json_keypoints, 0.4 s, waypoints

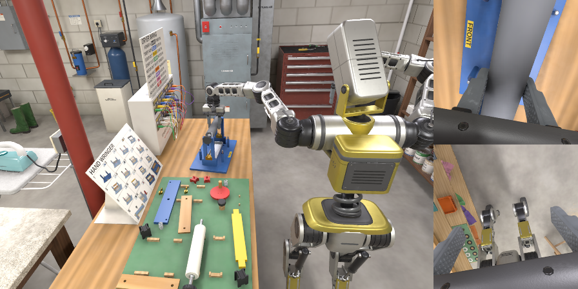R 395 -80 361, 0 0 -100, 0 -100 0, 110. L 482 545 180, -1 0 -100, 13 99 0, 43. Base. Camera -823 382 833, 86 10 -50, 10 -99 -4
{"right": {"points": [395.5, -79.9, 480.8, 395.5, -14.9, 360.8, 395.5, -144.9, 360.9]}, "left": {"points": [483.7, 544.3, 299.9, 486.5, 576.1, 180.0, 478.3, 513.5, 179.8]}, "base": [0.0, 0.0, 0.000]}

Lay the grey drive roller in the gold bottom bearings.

{"right": {"points": [395.1, -80.1, 481.0, 395.2, -15.1, 361.0, 395.1, -145.1, 361.0]}, "left": {"points": [483.1, 544.2, 231.3, 485.2, 570.2, 111.3, 478.4, 519.0, 111.3]}, "base": [-0.1, 0.0, 0.000]}
